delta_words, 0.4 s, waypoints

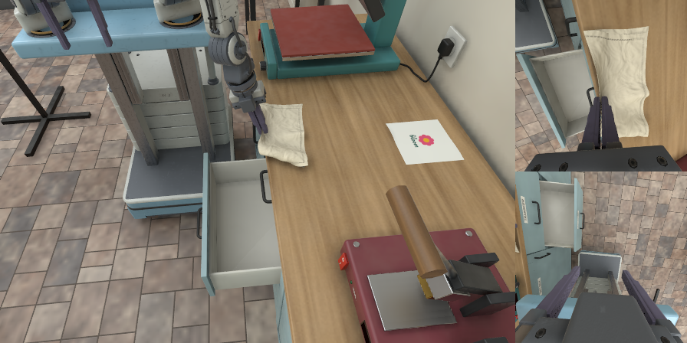R -379 346 636, 0 100 0, -100 0 -9, 80. L 2 584 602, 29 96 -1, 96 -29 -3, 2. Camera 1465, -2 79 62, 100 2 0

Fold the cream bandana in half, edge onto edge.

R right 0 L left 4 up 5 tipaway 0 open 27
